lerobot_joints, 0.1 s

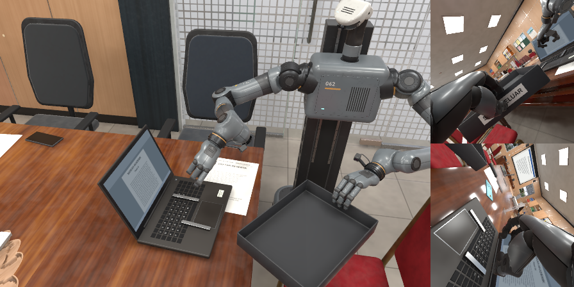R joints 0 67 -1 114 20 -69 28, 560 -516 123, 12 -50 -86, 97 -11 20, 17, tips 17 23 107, 26 69 108, 6 44 75, -13 40 67. L joints 39 50 -43 111 -143 26 -153, 565 -44 107, 45 -43 -78, -56 54 -63, 1, tips 17 -43 122, 25 -62 123, 6 -58 124, -14 -59 120. Torso joints 545. Camera 1390 -298 874, -81 -15 -57, -17 98 0
{"right_j1.pos": -0.1, "right_j2.pos": 66.7, "right_j3.pos": -1.0, "right_j4.pos": 114.5, "right_j5.pos": 20.2, "right_j6.pos": -69.2, "right_j7.pos": 27.7, "right_grip.pos": 18, "right_thumb_x.pos": 17.5, "right_thumb_y.pos": 23.1, "right_thumb_z.pos": 107.4, "right_index_x.pos": 26.0, "right_index_y.pos": 69.4, "right_index_z.pos": 108.4, "right_middle_x.pos": 5.6, "right_middle_y.pos": 43.7, "right_middle_z.pos": 75.5, "right_ring_x.pos": -13.1, "right_ring_y.pos": 39.9, "right_ring_z.pos": 66.9, "left_j1.pos": 39.2, "left_j2.pos": 49.8, "left_j3.pos": -43.2, "left_j4.pos": 110.9, "left_j5.pos": -142.9, "left_j6.pos": 26.4, "left_j7.pos": -152.7, "left_grip.pos": 1, "left_thumb_x.pos": 17.0, "left_thumb_y.pos": -43.2, "left_thumb_z.pos": 122.2, "left_index_x.pos": 24.9, "left_index_y.pos": -62.1, "left_index_z.pos": 123.4, "left_middle_x.pos": 5.6, "left_middle_y.pos": -58.4, "left_middle_z.pos": 124.2, "left_ring_x.pos": -13.7, "left_ring_y.pos": -59.0, "left_ring_z.pos": 120.2, "t1.pos": 545.1}

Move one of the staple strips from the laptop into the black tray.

{"right_j1.pos": 1.0, "right_j2.pos": 64.7, "right_j3.pos": -5.9, "right_j4.pos": 110.0, "right_j5.pos": 11.2, "right_j6.pos": -71.0, "right_j7.pos": 32.7, "right_grip.pos": 18, "right_thumb_x.pos": 17.5, "right_thumb_y.pos": 22.6, "right_thumb_z.pos": 107.4, "right_index_x.pos": 25.9, "right_index_y.pos": 69.6, "right_index_z.pos": 108.5, "right_middle_x.pos": 5.6, "right_middle_y.pos": 43.7, "right_middle_z.pos": 75.6, "right_ring_x.pos": -13.2, "right_ring_y.pos": 39.8, "right_ring_z.pos": 66.8, "left_j1.pos": 38.3, "left_j2.pos": 49.6, "left_j3.pos": -42.6, "left_j4.pos": 111.3, "left_j5.pos": -143.9, "left_j6.pos": 25.6, "left_j7.pos": -152.5, "left_grip.pos": 0, "left_thumb_x.pos": 22.1, "left_thumb_y.pos": -74.4, "left_thumb_z.pos": 105.0, "left_index_x.pos": 23.9, "left_index_y.pos": -44.6, "left_index_z.pos": 116.7, "left_middle_x.pos": 5.6, "left_middle_y.pos": -45.8, "left_middle_z.pos": 117.3, "left_ring_x.pos": -13.7, "left_ring_y.pos": -51.9, "left_ring_z.pos": 117.4, "t1.pos": 545.3}
